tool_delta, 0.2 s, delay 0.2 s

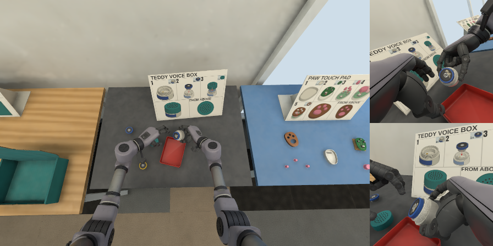R -21 850 258, -69 73 5, -8 -15 99, 33, tips 15 13 124, 23 78 126, 5 45 63, -12 43 56, -28 40 51. L -115 822 234, 48 86 17, -52 44 -74, 63, tips 15 -8 124, 24 -86 125, 5 -85 126, -11 -40 66, -27 -38 60. Base. Camera 933, 0 93 36, 100 0 0

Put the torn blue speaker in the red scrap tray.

R500500500500500500485t506537490i497465488m500500500r500500500l500500500 L533470505526506494500t500500500i500500500m500500500r500499500l500500500 B500500500
